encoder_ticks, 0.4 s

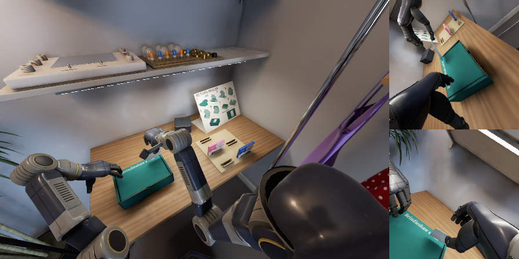R joints -22 28 15 109 3 -79 -4, 558 -85 206, 33 17 -93, 92 18 36, 39, tips 15 19 124, 21 73 125, 4 73 125, -13 73 121, -28 75 109. L joints -19 47 35 79 9 -111 -89, 545 136 117, 13 10 -99, -16 98 8, 96, tips 15 12 123, 21 -106 124, 4 -106 125, -13 -107 122, -28 -104 103. Torso joints 580. Base. Camera 107 -44 651, 66 -40 -64, -52 -86 0
1795,2367,2213,3292,2077,1153,2006,39,15,19,124,21,73,125,4,73,125,-13,73,121,-28,75,109,1832,2578,2445,2946,2146,780,1037,96,15,12,123,21,-106,124,4,-106,125,-13,-107,122,-28,-104,103,580,0,0,2048

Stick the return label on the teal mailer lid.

1705,2370,2169,3253,1955,1200,2152,38,15,19,124,21,72,125,4,72,125,-12,72,122,-28,75,109,1832,2577,2445,2946,2146,780,1037,96,15,13,123,22,-106,124,4,-106,126,-13,-107,122,-28,-105,102,580,0,0,2048
